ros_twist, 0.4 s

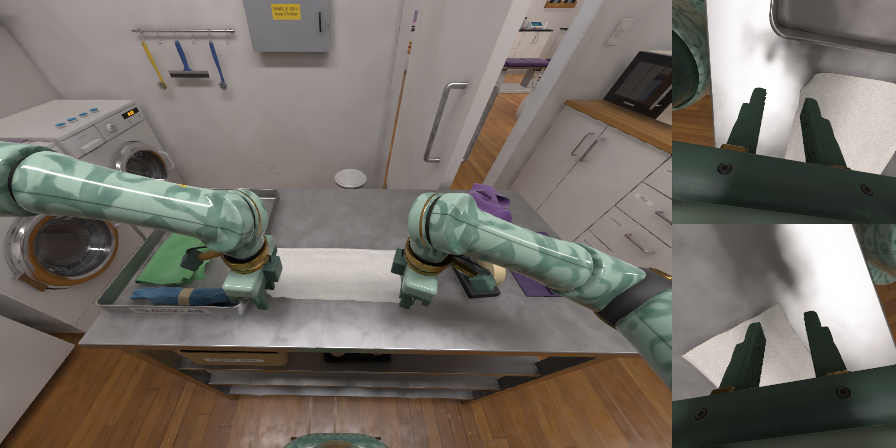R 385 -144 58, 4 0 -100, -94 34 -4, 36. L 381 141 58, -1 0 -100, 100 -9 -1, 32. Base. Head 0 45. Camera 163 0 476, 71 0 -71, 0 -100 0

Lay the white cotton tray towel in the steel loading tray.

right_twist: {linear: {x: 0.004, y: 0.020, z: 0.008}, angular: {x: 0.06, y: 0.00, z: -0.53}}
right_gripper: {position: 0.039}
left_twist: {linear: {x: 0.030, y: 0.000, z: 0.005}, angular: {x: 0.00, y: 0.00, z: -0.25}}
left_gripper: {position: 0.035}
cmd_vel: {linear: {x: 0.000, y: 0.000}, angular: {z: 0.000}}
head: {pan: 0.00, tilt: 0.00}
